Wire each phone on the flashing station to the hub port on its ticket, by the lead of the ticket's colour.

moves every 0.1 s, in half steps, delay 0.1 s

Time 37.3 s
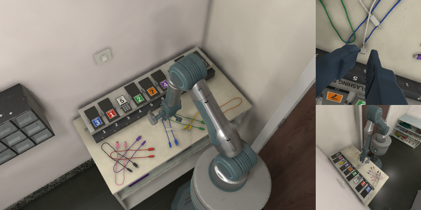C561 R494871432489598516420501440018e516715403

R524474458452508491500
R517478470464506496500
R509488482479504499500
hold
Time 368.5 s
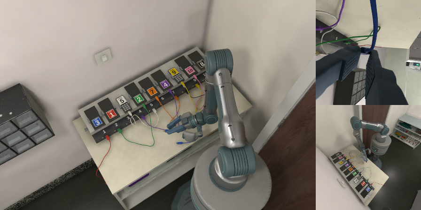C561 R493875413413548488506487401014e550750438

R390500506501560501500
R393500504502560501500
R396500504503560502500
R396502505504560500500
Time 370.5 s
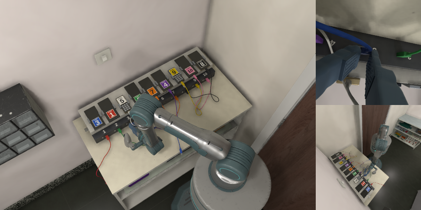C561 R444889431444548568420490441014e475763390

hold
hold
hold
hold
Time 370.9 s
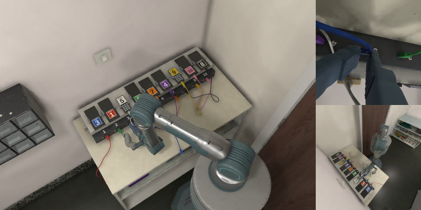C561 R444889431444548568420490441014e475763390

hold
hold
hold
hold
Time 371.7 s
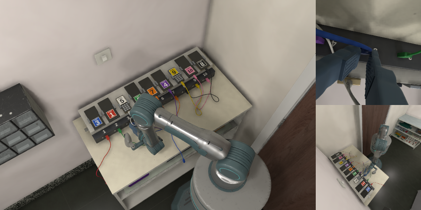C561 R444889431444548568420490441014e475763390

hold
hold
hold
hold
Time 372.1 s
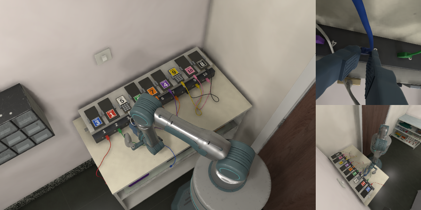C561 R444889431444548568420490441014e475763390

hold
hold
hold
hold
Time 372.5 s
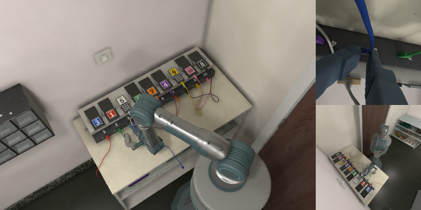C561 R444889431444548568420490441014e475763390

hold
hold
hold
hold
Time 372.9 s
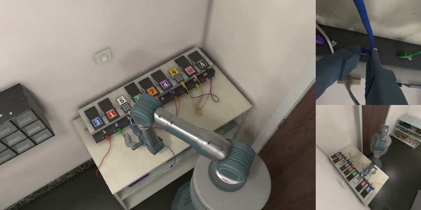C561 R444889431444548568420490441014e475763390

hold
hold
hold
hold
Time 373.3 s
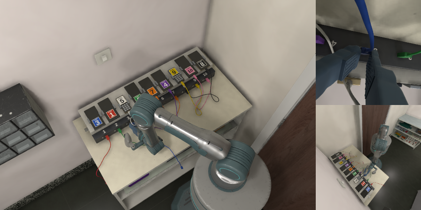C561 R444889431444548568420490441014e475763390

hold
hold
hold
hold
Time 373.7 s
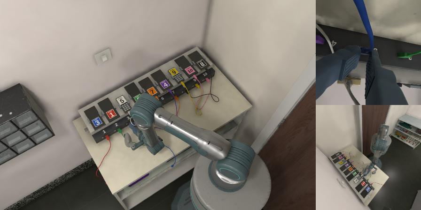C561 R444889431444548568420490441014e475763390

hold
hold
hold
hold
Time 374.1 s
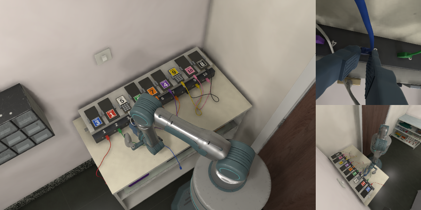C561 R444889431444548568420490441014e475763390

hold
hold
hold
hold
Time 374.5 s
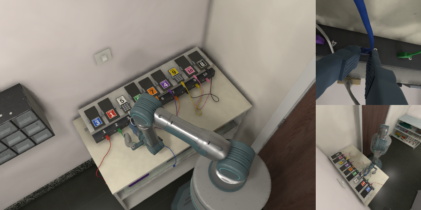C561 R444889431444548568420490441014e475763390

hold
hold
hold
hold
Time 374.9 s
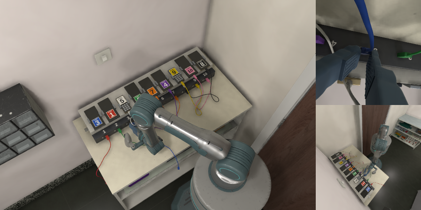C561 R444889431444548568420490441014e475763390

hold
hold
R498502500500498502500
R496506501498496502500
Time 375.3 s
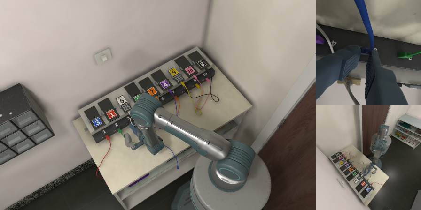C561 R444889431444548568420490441014e475763390

R496508501499496504500
R500506502
R501502502501498502500
R499498504
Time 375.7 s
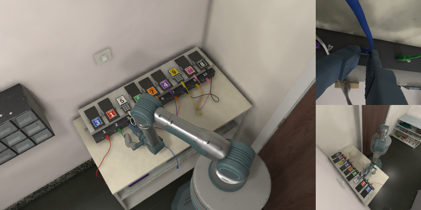C561 R443892432442547566421488439014e476766392

R499496504
R499496504499500503500
R501496504
R504496505
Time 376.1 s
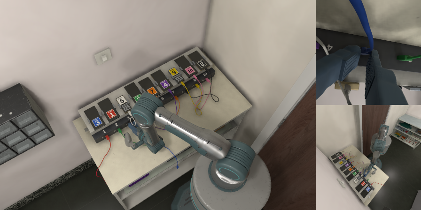C561 R442892433441547566422487439014e476766393

R505496507
R507496508
R503496508
R498498505
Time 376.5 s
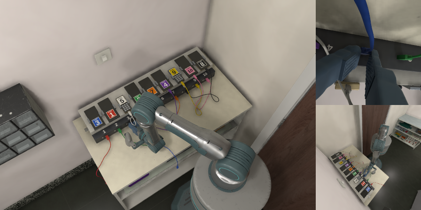C561 R443891433440547565422486438014e477766394

R498498507
hold
hold
hold
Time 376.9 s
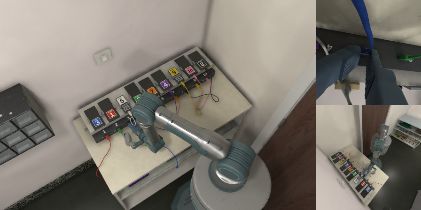C561 R442891433441547565422487439014e477766393

R501498504502496499500
R501498502502494499500
R499498504499496503500
R498498507497498505500
R495498510502500499500
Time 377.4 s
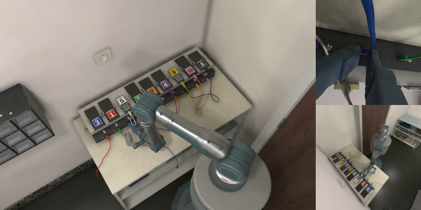C561 R442891433439547564424487437014e477766395

R493498511504500494500
R493496511
R494496512
R496496511501500504500
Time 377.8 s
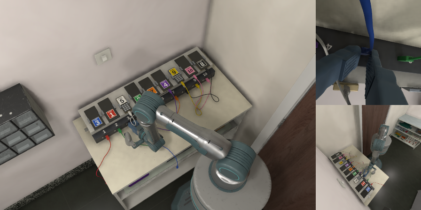C561 R442892434440548564424489436014e478765395

R495496509
hold
hold
hold
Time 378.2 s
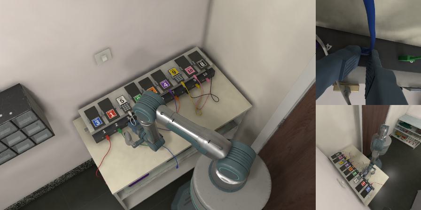C561 R442892434439548564424488437014e478765395

R495494512
R492492518
R487490523501500504500
R483492528501500506500
R479492530505500503500
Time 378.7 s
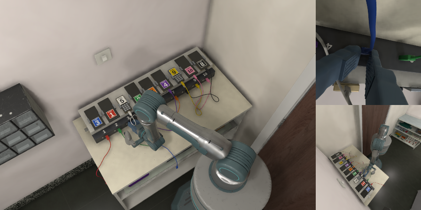C561 R442891434439549563424487436014e478765396

R476492533508500498500
R475490535506500501500
R479486538503500508500
R477488537504500510500
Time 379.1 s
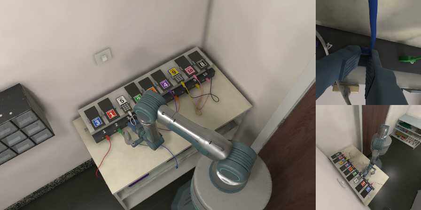C561 R442892435441550563423489437014e479764396

R478490534509500507500
R485494524
R492498513
R497498507
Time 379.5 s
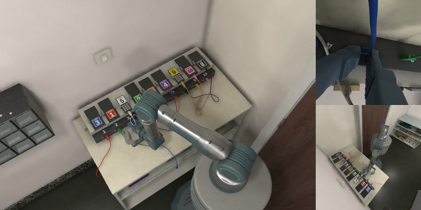C561 R442891435440549563424488436014e479764396

R500500502
R502500500
R503500497
hold
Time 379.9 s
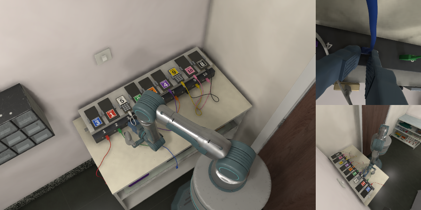C561 R442891435439547564424488436014e478766396

hold
R505500496
R506500494
hold
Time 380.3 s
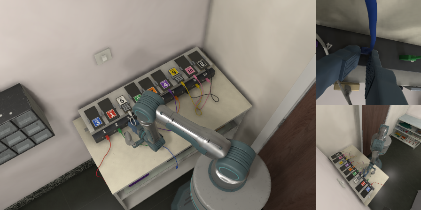C561 R442891435439546564424488436014e478766395

hold
R503498497499500498510
R501498497500500500508
hold
R501496497
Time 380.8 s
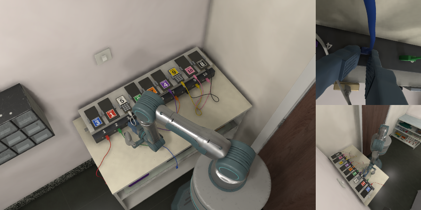C561 R441891434439546565424488436020e477766395

R504490494
R509482488
R517474477
R525468468
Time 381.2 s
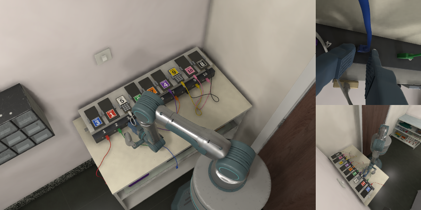C561 R442890433439546564424488436022e477765394

R529468461
R527472461
R522478470
R515484482
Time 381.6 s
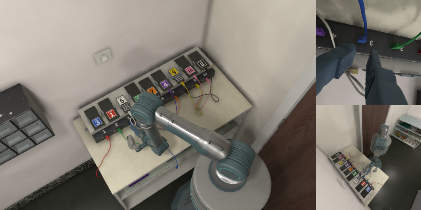C561 R447884426439546564424488436022e476760390

hold
R503496497
hold
hold
R501498485490502501500
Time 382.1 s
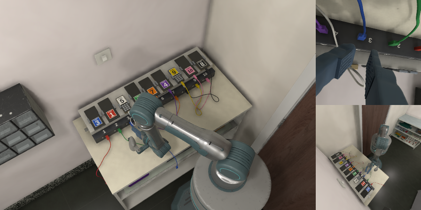C561 R449882424439546564424488436022e476758388

R500500468475502502500
R490500447459506504500
R481502435448508505500
R463502429440512506500
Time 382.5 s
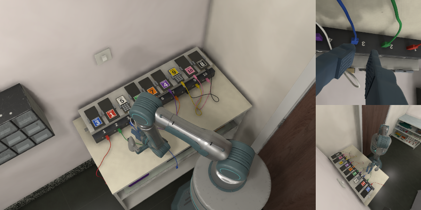C561 R448883418439554558423477441022e476753386

R450502431438516506500
R434500433439520503500
R424500431441520502500
R419500430442522498500
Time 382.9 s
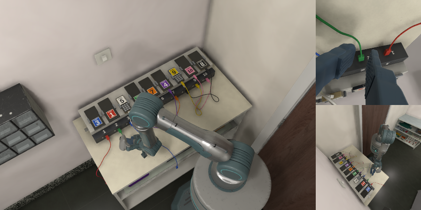C561 R437884403442572538419453465022e477742378

R418500431444526492500
R416498430451528487500
R418498431457528484500
R419500432466530480500
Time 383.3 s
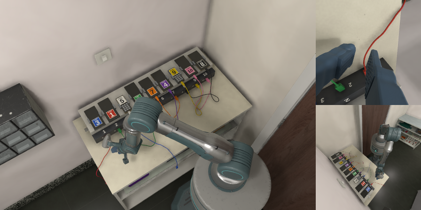C561 R420885389451586517413450500022e476737370

R421500433471532478500
R425504435479532478500
R430506439486534478500
R439518447491534478500
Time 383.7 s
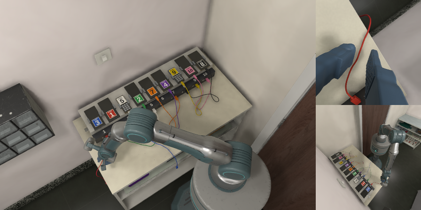C561 R403886376468594507410467529022e472742361

R452528458494534480500
R474532476498526485500
R491528489502516492500
R502516499500506497500
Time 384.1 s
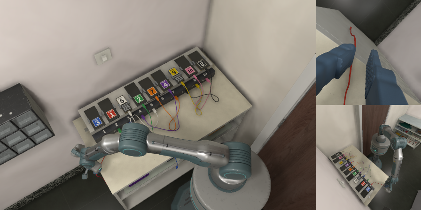C561 R392892367484598509415482550022e466755354

R504506499
hold
hold
R503504500502510499512
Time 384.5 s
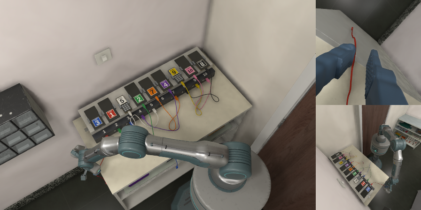C561 R392894367486599509417483553022e465758354

R506510501505522496500
R506516501508532494500
R506516500508534493500
R507520501506536492500
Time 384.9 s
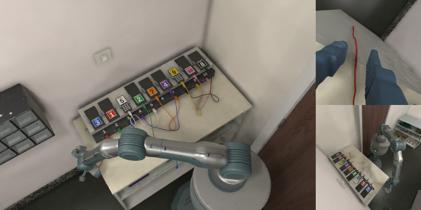C561 R392897367490599514424483563034e464762352

R507524501505534491500
R508538499506530492500
R507550500505524493500
R507558500503518495500
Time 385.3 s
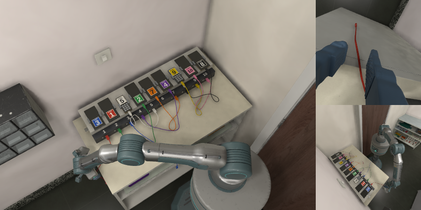C561 R393903367500598519440485578034e462772350

R506558501504514498500
R508554498504510497500
R506548496503506499500
R504544495
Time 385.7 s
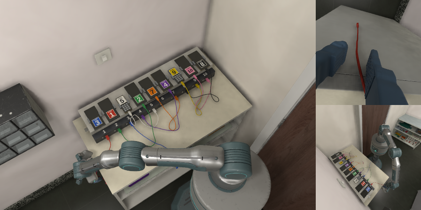C561 R394915367506598521449485584034e462787349

R506540496
R506534496
R506526496500500500466
R505514494
